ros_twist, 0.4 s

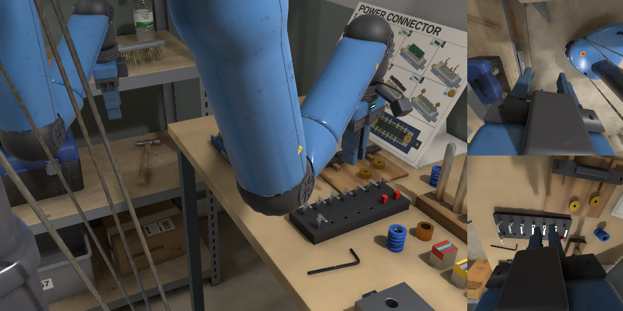R 499 -143 104, 3 1 -100, 100 -6 3, 17. L 324 383 105, 9 6 -99, -56 -82 -10, 54. Base. Camera -201 -511 545, 62 60 -50, 69 -72 -2

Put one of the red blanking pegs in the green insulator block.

right_twist: {linear: {x: 0.026, y: -0.132, z: -0.064}, angular: {x: 0.01, y: 0.07, z: -0.63}}
right_gripper: {position: 0.017}
left_twist: {linear: {x: 0.000, y: 0.000, z: 0.000}, angular: {x: 0.00, y: 0.00, z: 0.00}}
left_gripper: {position: 0.054}
cmd_vel: {linear: {x: 0.000, y: 0.000}, angular: {z: 0.000}}
